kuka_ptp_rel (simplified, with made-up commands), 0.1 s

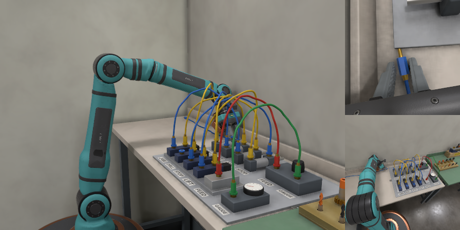R joints -21 5 105 -32 67 -89, 711 136 17, 26 -41 -87, -85 -53 0, 24. Camera 443 -1340 453, -2 98 -21, 100 1 -2

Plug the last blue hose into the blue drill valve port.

GRIP(0.0)
